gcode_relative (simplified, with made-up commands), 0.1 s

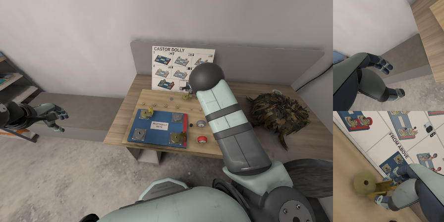R 647 -307 50, -1 -1 -100, 94 -35 0, 29, tips 13 18 105, 19 60 106, 5 60 105, -9 34 51. L 418 302 250, 0 0 -100, -98 -18 0, 45, tips 12 -10 105, 19 -68 105, 5 -68 106, -8 -34 55. Base. Camera 128 -16 593, 60 -14 -79, -22 -97 0

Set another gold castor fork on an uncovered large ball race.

T1 G91 G1 X-12.5 Y7.5 Z6.9 A0.0 B0.0 C0.0 S14.2
T1 M100 (ring) 0.0 0.5 -1.5
T2 G91 G1 X-0.1 Y-0.3 Z0.4 A0.0 B0.0 C0.0 S45.0
